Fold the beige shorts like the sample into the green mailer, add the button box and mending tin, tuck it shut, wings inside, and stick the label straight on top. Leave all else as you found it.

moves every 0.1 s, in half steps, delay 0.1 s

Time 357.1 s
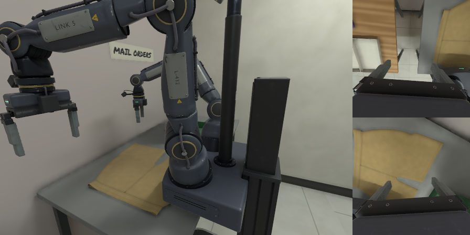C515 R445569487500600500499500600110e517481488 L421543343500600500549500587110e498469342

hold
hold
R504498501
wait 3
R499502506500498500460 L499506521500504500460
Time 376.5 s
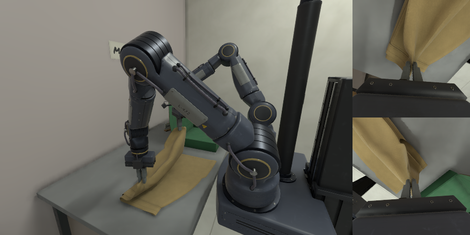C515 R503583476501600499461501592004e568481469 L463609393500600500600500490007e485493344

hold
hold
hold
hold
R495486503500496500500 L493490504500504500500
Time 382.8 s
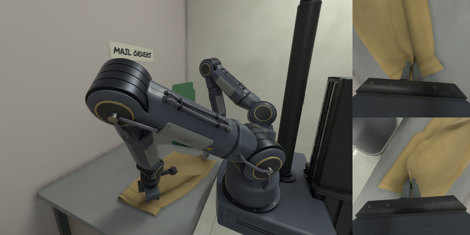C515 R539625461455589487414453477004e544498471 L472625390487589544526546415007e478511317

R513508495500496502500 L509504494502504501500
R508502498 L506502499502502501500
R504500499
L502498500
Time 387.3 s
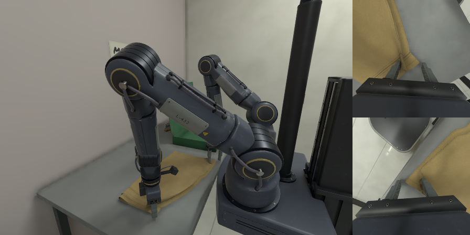C515 R555628465494600498404494473057e543493461 L476628376498600507526507404057e480500336

R532490507 L512490471
R515480505 L505478485
R509460502 L504460493
R506448499 L503446495
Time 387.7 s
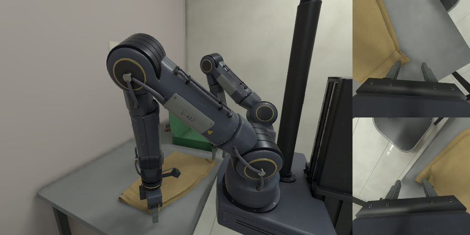C515 R561623466494600498404494473057e551488464 L478623370498600507526507404057e485495330

R506452499 L503450497
R504464499e628466546 L504464499
R500480502e587488537 L500482500
Re530498514 L500494502
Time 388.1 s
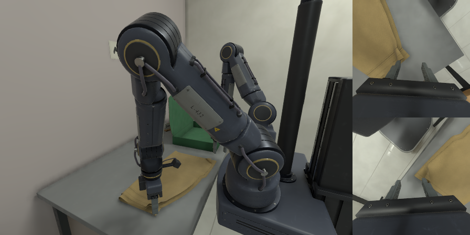C515 R562615467494600498404494473057e575479471 L478615369498600507526507404057e491490325

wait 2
R502500500
hold
B500500501
B500500507
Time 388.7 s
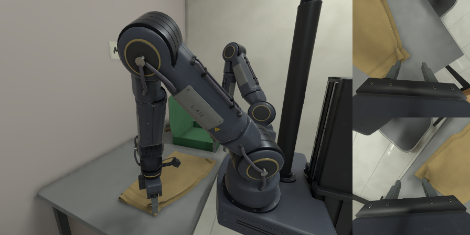C515 R562615467494600498404494473057e575479471 L478615370498600507526507404057e491490325

B500500520
B500500534
L501498498 B500500547
B500500556
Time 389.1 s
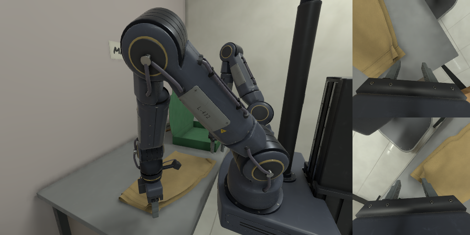C515 R555615465494600498406494465057e567479470 L479615361498600507534507406057e496490316

B500500564
B500500570
B500500573
B500500572
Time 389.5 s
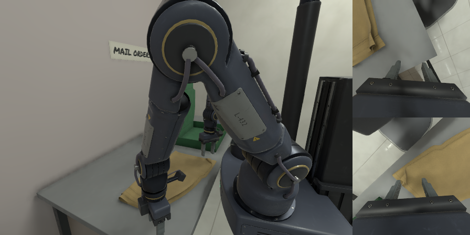C515 R539615457495600496415494448057e548479464 L485615340496600506552507415057e511490299

B500500570
B500500561
B500500552
B500500542
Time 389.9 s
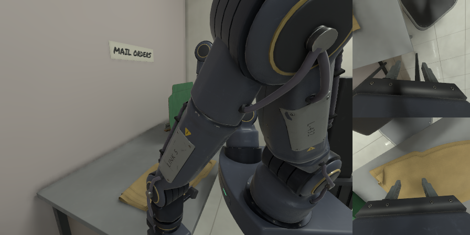C515 R524615446496600496427494432057e533479455 L494615321495600505568507427057e528490286

B500500530
B500500515
hold
hold
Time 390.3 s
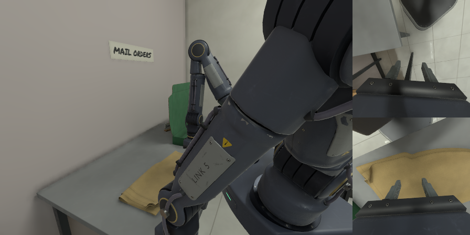C515 R519615441496600495433494426057e529479452 L499615314495600505573507432057e533490283

R500498500 L500498502500498500500 B500500500
R490494494500498500500 L498494511500492500500
R477490489501498498500 L494488520502484500500
R463486482501496496500 L489484531502476500500
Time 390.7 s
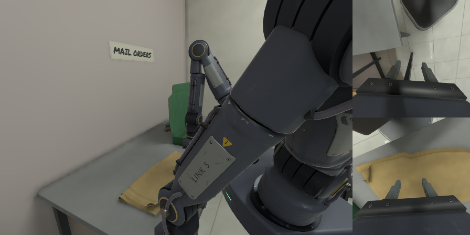C515 R517614440496600495433494426057e531479456 L499614316495600505576507435057e533489284

R455482476499494496500 L484482539504468499500
R452482472499496496500 L483482543504466499500
R450482473501496496500 L483484543503466497500
R450486473501494496500 L485486542503466497500
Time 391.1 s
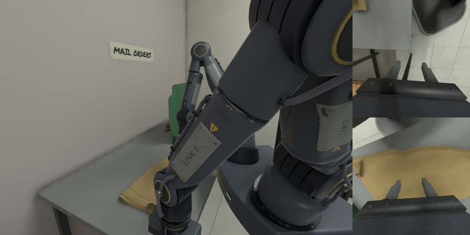C515 R507610435500600496436497424057e530481459 L495610324494600506589508455057e530488290

R452488472499494496500 L485486542504466499500
R452488472499494496500 L485488542504464499500
R452490472501494496500 L485490542504464499500
R452492472501496496500 L485492542504466499500
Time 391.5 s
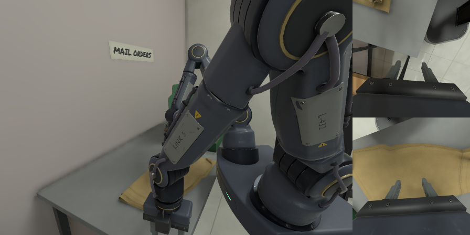C515 R496608429504600496439499421057e525484459 L491608333494600507598507481057e527487296

R452492472501496496500 L486492544504466499500
R454494472501494496500 L485494542502466500500
R452494470499494496500 L485494542503466497500
R454496472499494496500 L487496542503466497500
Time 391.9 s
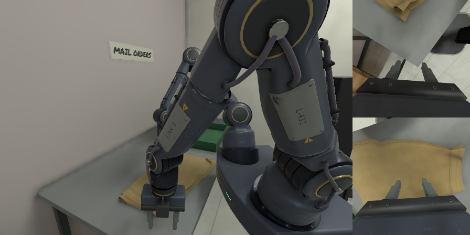C515 R485607422508600497442502418057e517488456 L488607343493599507600506508057e523486303

R456498471501496496500 L487498542504466499500
R455498474501496496500 L488498544504466499500
R454500472499494496500 L486500544506466499500
R454502470499494496500 L486502544506466499500
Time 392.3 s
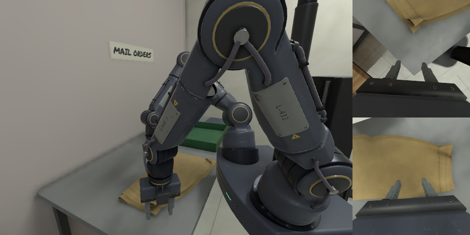C515 R475606416512599498446504416057e510494453 L484606353493599509594504534057e519487311

R456504469500496498500 L488504544506466499500
R456506471498496499500 L488506544508466498500
R456510471497496497500 L488508544508468500500
R456512469499496496500 L488510544506468501500
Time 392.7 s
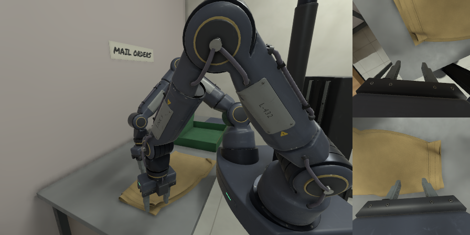C515 R466607410514599497449505414057e504499450 L481607361492599511584501554057e517487317

R456512469500494498500 L490512545506466499500
R456512469500494498500 L488514546508464498500
R458514471499496496500 L488514544506466499500
R458518469497496497500 L488516544506468499500
